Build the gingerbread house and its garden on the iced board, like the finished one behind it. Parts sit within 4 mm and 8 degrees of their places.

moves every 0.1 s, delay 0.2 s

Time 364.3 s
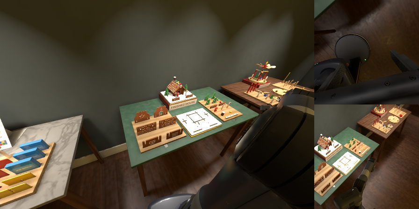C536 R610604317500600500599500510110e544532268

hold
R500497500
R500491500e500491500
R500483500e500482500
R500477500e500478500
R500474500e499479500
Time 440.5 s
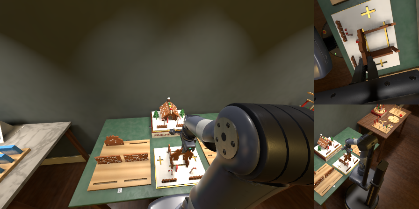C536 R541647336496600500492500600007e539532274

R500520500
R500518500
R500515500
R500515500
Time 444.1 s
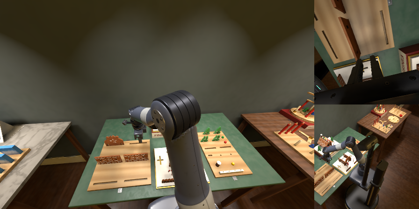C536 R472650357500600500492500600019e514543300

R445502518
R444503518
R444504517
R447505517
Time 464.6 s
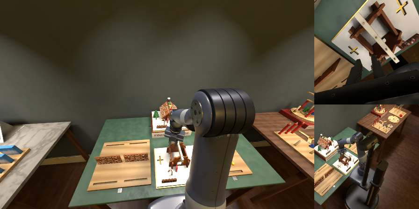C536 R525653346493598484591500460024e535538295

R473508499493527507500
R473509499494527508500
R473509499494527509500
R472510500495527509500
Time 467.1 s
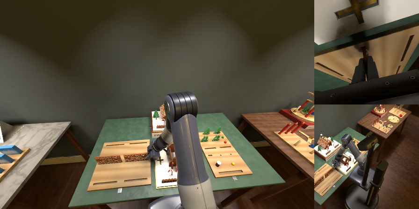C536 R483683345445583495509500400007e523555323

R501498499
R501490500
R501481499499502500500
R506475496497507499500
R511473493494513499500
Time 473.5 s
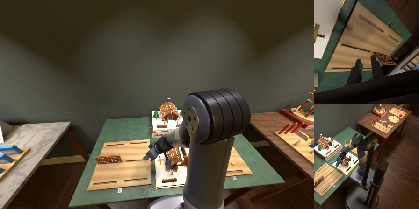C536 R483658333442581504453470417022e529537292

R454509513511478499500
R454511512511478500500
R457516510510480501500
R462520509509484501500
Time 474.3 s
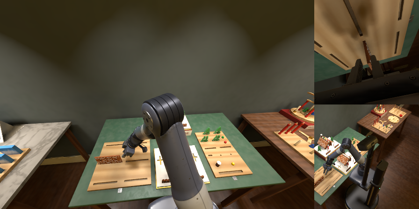C536 R447669342446584495507499400022e506550307

hold
hold
hold
hold
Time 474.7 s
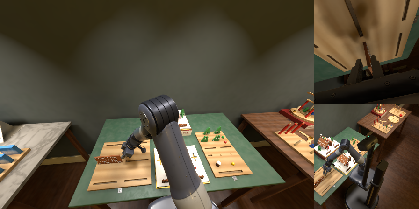C536 R445672342445584495508499400022e504552309

hold
hold
R502499500
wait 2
R501499499
R500500499
R496506499
R492514499
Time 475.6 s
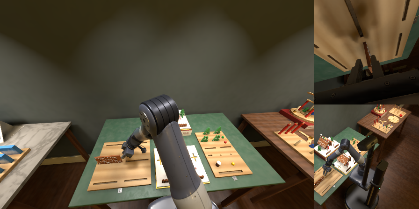C536 R445672342445584495508499400022e504552309

R489518498
R487519498
R489517498
R491514498501500500478
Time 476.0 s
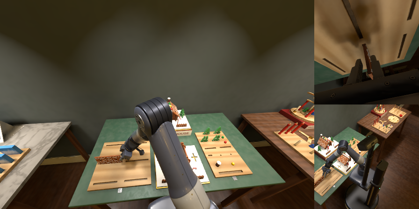C536 R441678341445584495508499400022e500556312

R496507499
R500501499
R501499499
R501498499
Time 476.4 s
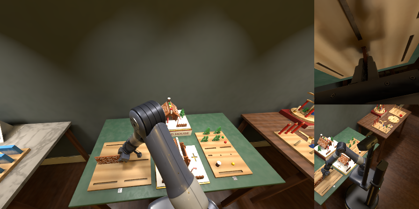C536 R438683341446584495508500400008e495560314

R501490500
R501479500
R504466500500499501500
R508455500499498501500
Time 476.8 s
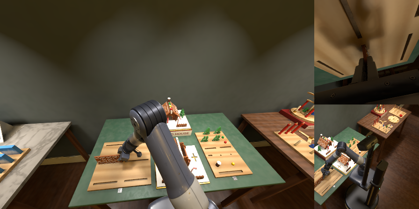C536 R438680341446584495508500400007e496559313

R519450502498496500500
R530452505497494499500
R542459508495491499500
R550468510494489498500
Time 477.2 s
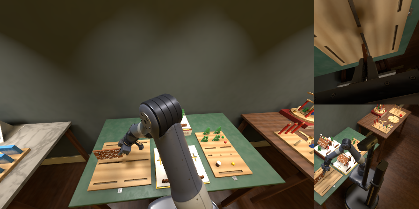C536 R444661342446584491513498401007e506549306

R555476510494488498500
R559480510494487497500
R560483511493486497500
R560485511493484497500
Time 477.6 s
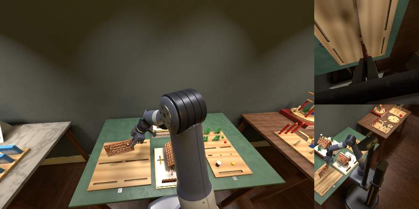C536 R465648346451584476529490405007e519543303

R560487511493484496500
R561488511492483495500
R562490511492481494500
R563492511492481494500
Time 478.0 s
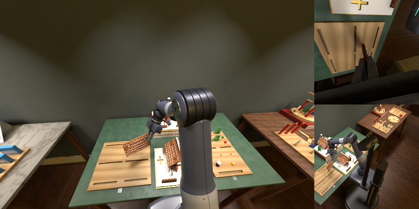C536 R492642351465583458549478416007e527544308

R564493511492480493500
R565494511493478492500
R565496512493477491500
R564498512493477491500
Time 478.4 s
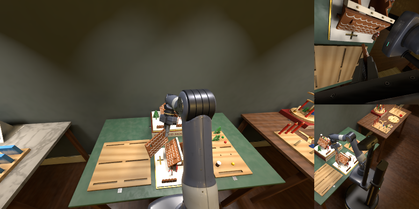C536 R519638356488580441568463436007e532550317

R564504513493475489500
R559511513493473488500
R545527511494472487500
R529542509496473487500
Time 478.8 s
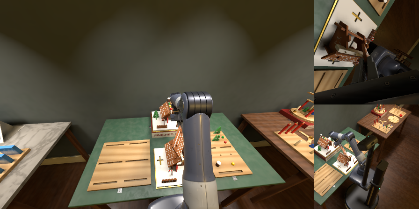C536 R547638362523573436578447467007e536556325

R510548506497477489500
R496546503498483492500
R492536501499489495500
R493524499500493498500
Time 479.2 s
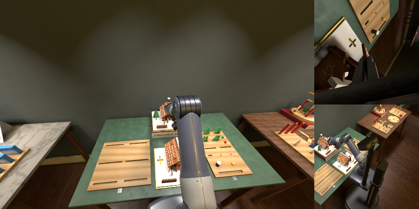C536 R557656366557562446573431498007e532565333

R496512498
R499503499
hold
hold
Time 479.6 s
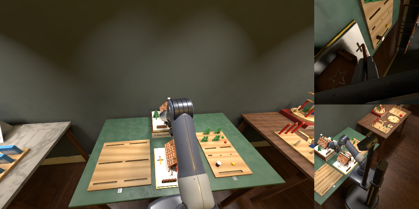C536 R554665366564560452570429505007e527570337

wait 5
R500499498
hold
hold
hold
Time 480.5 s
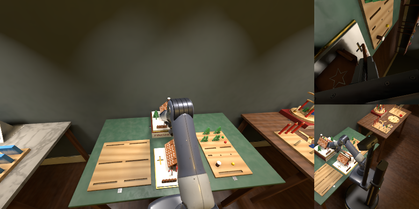C536 R554665366563560451570429504007e527570337

R497502499499500499500
R494505498
R494506498
R495506498
R494506498
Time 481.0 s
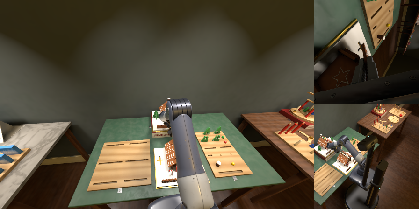C536 R553666366564559451570428505007e526572337

R494505498
R497503499
hold
hold
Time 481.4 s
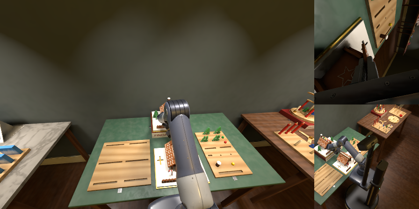C536 R550669366564559451570428505007e524573338

hold
R500499499500500500510
R499498500500500500509
R494493504
R488487509
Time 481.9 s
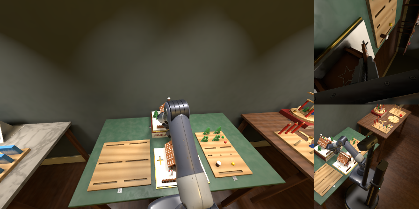C536 R550669366564559451570429505011e524574338

R481482514
R480478516501501501500
R491475513504508504500
R505475508507515508500
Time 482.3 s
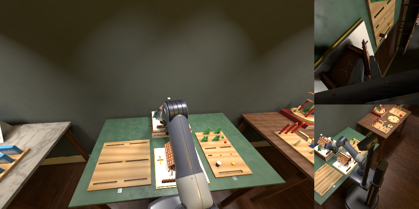C536 R545664370564559451570429505016e521574338

R520483505510519510500
R529493503512521510500
R533500503513522509500
R535502503513522508500
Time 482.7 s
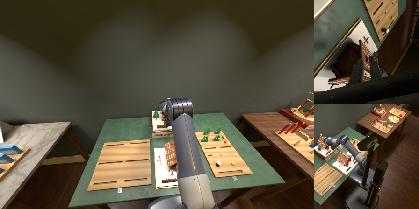C536 R545655375547570447576437484016e528569336

R537504504514523507500
R537506504515522506506
R538506505516522504500
R539505505516522503500
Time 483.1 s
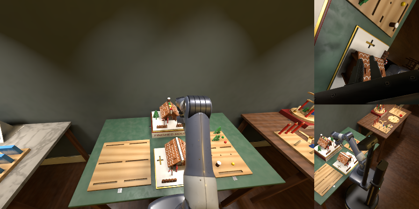C536 R560656377519585451571453447016e544565333

R540505506516522501500
R540507506516522500500
R540508506516522499500
R541510506516522497500
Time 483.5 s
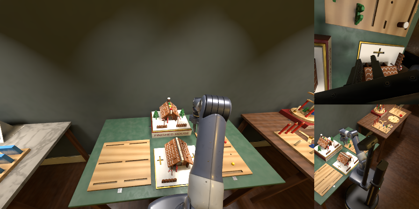C536 R577659380501595469549473417022e557562328

R538515506514520496500
R533520505512517496500
R521521503508511497500
R509518501504505498500
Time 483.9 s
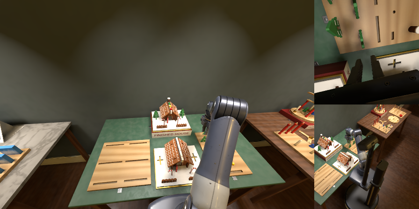C536 R595664383498600493518493402022e566561323

R502510499
hold
hold
hold
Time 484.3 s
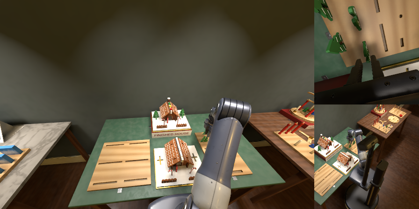C536 R601671384500600500508500400022e570563324

hold
hold
hold
R499499500
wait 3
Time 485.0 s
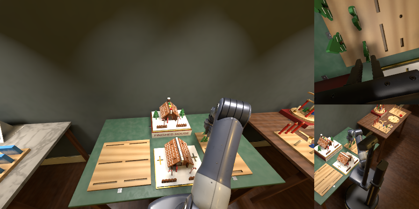C536 R601671384500600500508500400022e570563324

R499509499
R499518499
R499520499
R500517499501500501485
R500510498
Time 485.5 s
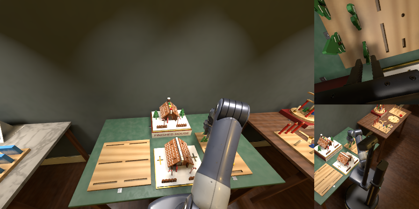C536 R600675384500600500508500400022e570565326

R500502498500500500500
R499499499
R499497500
R500490500500500500497
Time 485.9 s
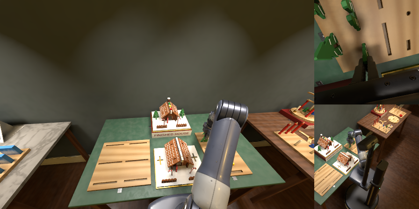C536 R600680384499600501508501400008e571567327

R500479499
R497467497500499500500
R492457495500496500500
R481452491500491499500
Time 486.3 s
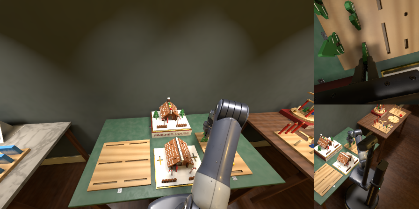C536 R600676384500600500508500400007e571565326

R471452486500486499500
R462457483500482499500
R458463481500480499500
R454468479500478499500
